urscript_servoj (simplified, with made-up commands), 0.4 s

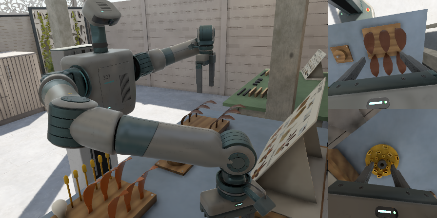R joints 95 34 -106 63 -81 80 -112, 758 -322 69, 1 0 -100, -64 -77 -1, 62. L joints 111 73 -85 136 -67 102 -113, 382 353 247, 0 0 -100, -1 100 0, 128. Torso joints 667. Base. Camera 889 -739 578, -54 77 -34, 83 56 -5
right: servoj([1.6509, 0.5861, -1.8442, 1.0969, -1.4067, 1.3896, -1.9557])
right: rq_move(131)
left: servoj([1.9352, 1.2673, -1.4800, 2.3704, -1.1743, 1.7884, -1.9800])
left: rq_move(0)
set_torso([0.667])
set_base([0.000, 0.000, 0.0000])

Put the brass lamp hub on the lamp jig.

right: servoj([1.6343, 0.5801, -1.8467, 1.0874, -1.4123, 1.3780, -1.9578])
set_base([0.000, 0.000, 0.0001])
